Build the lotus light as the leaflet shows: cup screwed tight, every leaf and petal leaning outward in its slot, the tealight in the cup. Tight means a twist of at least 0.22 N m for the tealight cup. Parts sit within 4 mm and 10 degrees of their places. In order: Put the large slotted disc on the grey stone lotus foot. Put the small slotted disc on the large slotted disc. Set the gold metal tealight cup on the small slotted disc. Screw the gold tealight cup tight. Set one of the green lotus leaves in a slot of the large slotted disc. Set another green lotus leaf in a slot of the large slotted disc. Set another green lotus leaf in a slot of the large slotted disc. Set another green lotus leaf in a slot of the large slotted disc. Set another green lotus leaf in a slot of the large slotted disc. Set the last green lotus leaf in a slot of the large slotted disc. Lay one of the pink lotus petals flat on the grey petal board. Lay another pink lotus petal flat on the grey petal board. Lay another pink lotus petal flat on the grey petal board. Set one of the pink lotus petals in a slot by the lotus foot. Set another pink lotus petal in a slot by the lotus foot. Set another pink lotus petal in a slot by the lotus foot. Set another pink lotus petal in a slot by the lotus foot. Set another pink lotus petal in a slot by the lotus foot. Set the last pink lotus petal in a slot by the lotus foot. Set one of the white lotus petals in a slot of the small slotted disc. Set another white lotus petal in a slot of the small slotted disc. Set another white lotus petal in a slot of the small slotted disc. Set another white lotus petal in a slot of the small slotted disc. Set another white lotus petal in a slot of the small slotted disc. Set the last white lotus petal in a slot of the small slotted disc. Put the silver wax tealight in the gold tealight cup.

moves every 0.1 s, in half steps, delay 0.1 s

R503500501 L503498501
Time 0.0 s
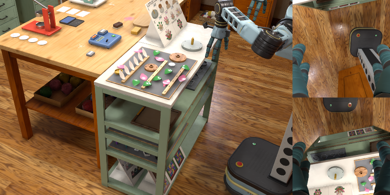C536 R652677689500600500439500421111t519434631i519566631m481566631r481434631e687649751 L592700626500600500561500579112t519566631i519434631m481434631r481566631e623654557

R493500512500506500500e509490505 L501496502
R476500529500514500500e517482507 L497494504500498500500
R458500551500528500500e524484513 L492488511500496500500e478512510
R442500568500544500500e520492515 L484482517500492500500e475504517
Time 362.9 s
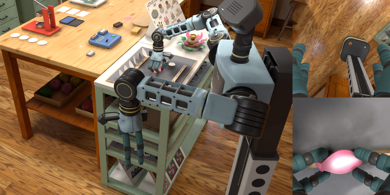C536 R524761673501599490455491411035t519474611i519526610m481526611r481474610e588671654 L492681441500600500478500598112t519566631i519434631m481434631r481566631e564631415

hold
Rt500498502i500502502m500502502r500498502
R502498499i500502502
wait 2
R502496499t500498502i500502502m500502502r500498502
hold
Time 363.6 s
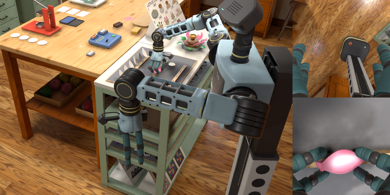C536 R524761673501599490455491411038t519472612i519527612m481527612r481473611e588671654 L491681441500600500478500598112t519566631i519434631m481434631r481566631e564631415

R502494499t500496504i500505504m500505504r500495504
R502494499
Rm500503502
Ri500501501
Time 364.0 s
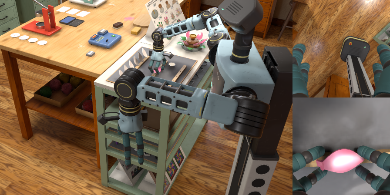C536 R524760673501599490455491411046t519469616i519532615m481531615r481469615e588671654 L492681441500600500478500598112t519566631i519434631m481434631r481566631e564631415

R502496499
R502492499
R502482499
R501468497
R501456497
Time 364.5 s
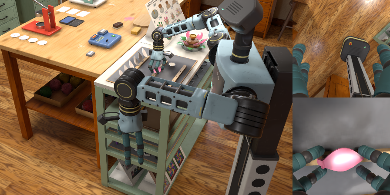C536 R524758673501599490455491411047t519468616i519532616m481532615r481468615e589671654 L491681441500600500478500598112t519566631i519434631m481434631r481566631e564631415

R502450499
R502458499
R502474499
hold
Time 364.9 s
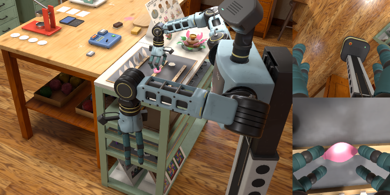C536 R524751673500600490455491411047t519468616i519532616m481532615r481468615e591669653 L492681441500600500478500598112t519566631i519434631m481434631r481566631e564631415

hold
R502498499
hold
Rt500499500
Rt500495505i500505505m500505505r500495505
Rt500484512i500516512m500516512r500484512
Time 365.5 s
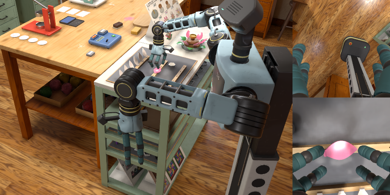C536 R524751673501599490455491411049t519467617i519533616m481533616r481467616e591669653 L492681441500600500478500598112t519566631i519434631m481434631r481566631e564631415

Rt500473514i500527515m500527515r500473515
Rt500474510i500528511m500528511r500472511
Rt500484505i500518506m500518506r500482506
Rt500491501i500511501m500511501r500489501
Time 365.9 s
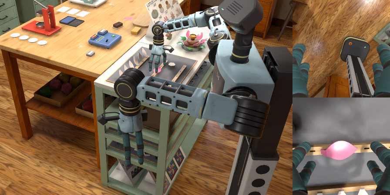C536 R524751673501599490455491411106t519438631i519561631m481561631r481439631e591669653 L491681441500600500478500598112t519566631i519434631m481434631r481566631e564631415

hold
Rr500497500
R502498499500498500500t500505500i500494500m500494500r500507500
R501496497501484502500t500512500i500488500m500487500r500513500
R501494497502466504500i500488500
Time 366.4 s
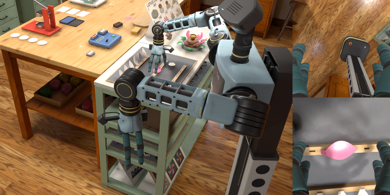C536 R524751673501599490456491411109t519437631i519563631m481563631r481437631e591669653 L492681441500600500478500598112t519566631i519434631m481434631r481566631e564631415

R502494495503444505500t500511500i500489500m500489500r500511500
R502492495503426505500t500511500i500489500m500489500r500512500
R500492496503412507500t500511500i500489500m500488500r500512500
R500492496503404507500t500511500i500489500m500488500r500512500
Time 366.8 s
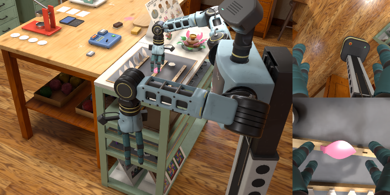C536 R524750673501600491485492401081t519452631i519549631m481549631r481452631e591669653 L492681441500600500478500598112t519566631i519434631m481434631r481566631e564631415

R500492496503400507500t500511500i500489500m500489500r500512500
R500494496503398505500t500510500i500489500m500490500r500505500
R500494496503398505500t500503500i500495500m500495500r500505500e503504501
R500494496503396505500t500503500i500497500m500496500r500504500
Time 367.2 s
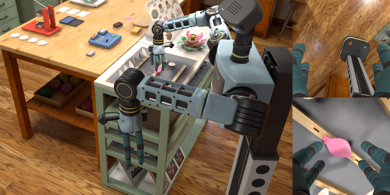C536 R524749672502600494540494409056t519465631i519537631m481536631r481463631e592668653 L492681441500600500478500598112t519566631i519434631m481434631r481566631e564631415

R500492496503396505500t500503499i500496499m500496499r500505499
R502492495502396504500t500507499i500490499m500490499r500510499
R502494495502398504500t500502500i500496500m500496500r500504500
R500494496502398504500t500499500i500501500m500501500r500499500
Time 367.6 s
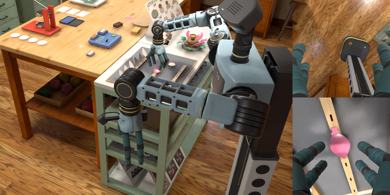C536 R524748672502600496584496446046t519469631i519531631m481530631r481469631e592668653 L492681441500600500478500598112t519566631i519434631m481434631r481566631e564631415

R501494497501398502500i500503500
R501494497501396502500
R501494497503396501500i500501500
R500494496503396501500e501506502
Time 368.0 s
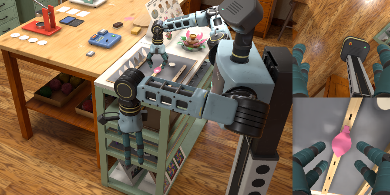C536 R523747672503600498600497500049t519467631i519533631m481532631r481467631e592668653 L491681441500600500478500598112t519566631i519434631m481434631r481566631e564631415

R500494496503398501500
R500494496500398500500
R503494496500398500500
R503494496501396497500
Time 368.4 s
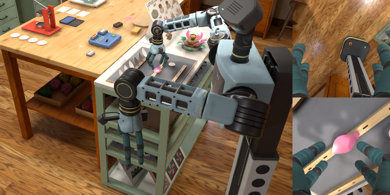C536 R523747671503600501584497554050t519467631i519533631m481533631r481467631e593668653 L492681441500600500478500598112t519566631i519434631m481434631r481566631e564631415

R503494496501396497500
R500494496501396497500
R500494496501398497500
R501494497500398496500
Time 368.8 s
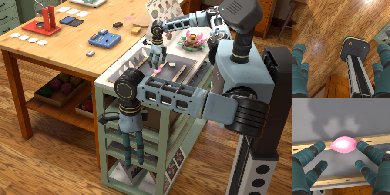C536 R523746671503600503540496591050t519467631i519533631m481533631r481467631e593668653 L492681441500600500478500598112t519566631i519434631m481434631r481566631e563631415

R501494497500398496500
R501494497500396496500
R500494496500396496500e503506501
R500492496501398493500
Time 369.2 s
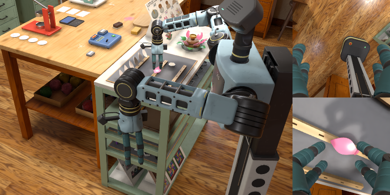C536 R523745671503600505484496599050t519467631i519533631m481533631r481467631e593668653 L491681441500600500478500598112t519566631i519434631m481434631r481566631e563631415

R500492496501400493500
R500492496501404493500
R502494495499412494500
R502492495499420494500
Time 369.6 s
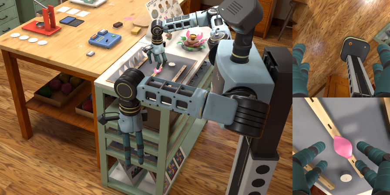C536 R523744670504600508434497575050t519467631i519533631m481533631r481467631e593668653 L491681441500600500478500598112t519566631i519434631m481434631r481566631e564631415

R499490494499434494500
R498490492500446496500
R498504492500466496500
R498520492
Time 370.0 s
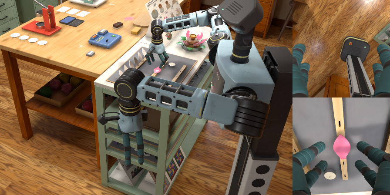C536 R522743669504600509411499546050t519467631i519533631m481533631r481467631e593668653 L492681441500600500478500598112t519566631i519434631m481434631r481566631e564631415

R500522496
hold
hold
hold
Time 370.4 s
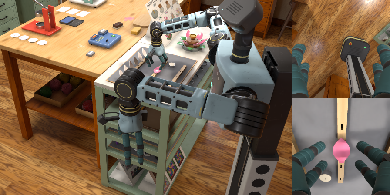C536 R522746669505599509409501542050t519467631i519533631m481533631r481467631e592668653 L491681441500600500478500598112t519566631i519434631m481434631r481566631e564631415

hold
R501516497501500502500
R501534497502498504500
R501546497
R502544499
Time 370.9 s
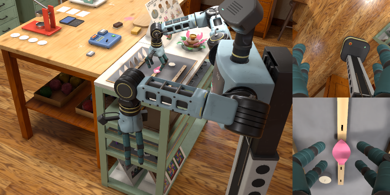C536 R522749668504599509409500542050t519467631i519533631m481533631r481467631e591669653 L492681441500600500478500598112t519566631i519434631m481434631r481566631e564631415

R504538498
R502530499
R502520499
hold
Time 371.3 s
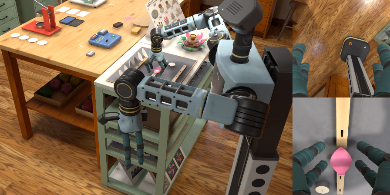C536 R522755668503599510409499541050t519467631i519533631m481533631r481467631e589670653 L491681441500600500478500598112t519566631i519434631m481434631r481566631e564631415

hold
Rt500505500i500495500m500495500r500505500
hold
Rt500505500
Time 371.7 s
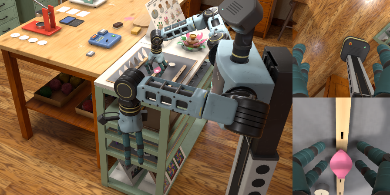C536 R522756669503599510409499541046t519469631i519531631m481531631r481468631e589670654 L492681441500600500478500598112t519566631i519434631m481434631r481566631e564631415

Rt500501500i500499500m500499500r500501500
Rt500504499i500493499m500494499r500506499
Rt500502500i500498500m500498500r500502500
Rt500503500i500495500m500495500r500504500
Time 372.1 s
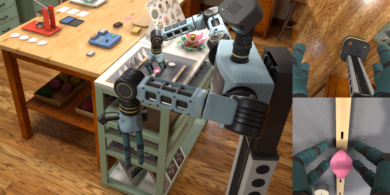C536 R522756669503599510409499541036t519474630i519526631m481527631r481472631e589670654 L491681441500600500478500598112t519566631i519434631m481434631r481566631e564631415

Rt500505499i500493498m500491498r500509498
Rt500499500i500501500m500499500r500501500
Rr500501500
Rt500497501i500505501
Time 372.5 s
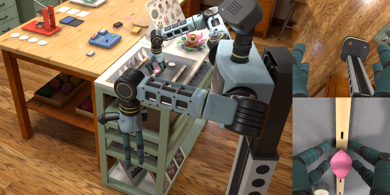C536 R522756669503599510409499541033t519474630i519524630m481527631r481472631e589670654 L492681441500600500478500598112t519566631i519434631m481434631r481566631e564631415

hold
Rr500502500
Rm500499500
Rr500503500
R504496498
R504492498498502501500m500498500
R504486498r500503500
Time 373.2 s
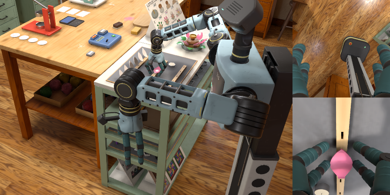C536 R522756668503599510409499541037t519473631i519527631m481528631r481473631e590670653 L491681441500600500478500598112t519566631i519434631m481434631r481566631e564631415

R502478499
R502472499m500497500
R502466499
R502464499
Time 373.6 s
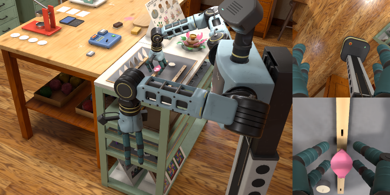C536 R522752668503600509409499542037t519473631i519527631m481528631r481473632e591669653 L491681441500600500478500598112t519566631i519434631m481434631r481566631e564631415

R502466499
R502474499m500496499
hold
Rr500503499
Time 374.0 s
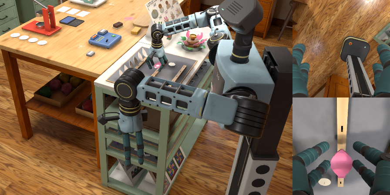C536 R522748668503600509409499542037t519473631i519527631m481527631r481473632e592668653 L492681441500600500478500598112t519566631i519434631m481434631r481566631e564631415

hold
hold
R508484512502506504500r500504499
R513468527502514508500e523496498
